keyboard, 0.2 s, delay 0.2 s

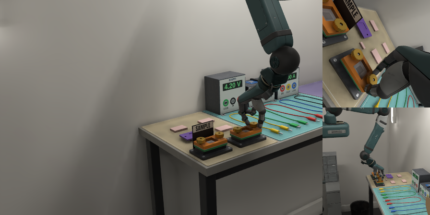R 257 378 1026, 15 98 14, -68 0 73, 15, tips 15 26 124, 15 68 126, 7 43 74. Camera 430, -2 29 96, 100 8 0

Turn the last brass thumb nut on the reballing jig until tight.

> x15 thumb 4 33 -16 index 7 -33 -18 middle 0 0 -3
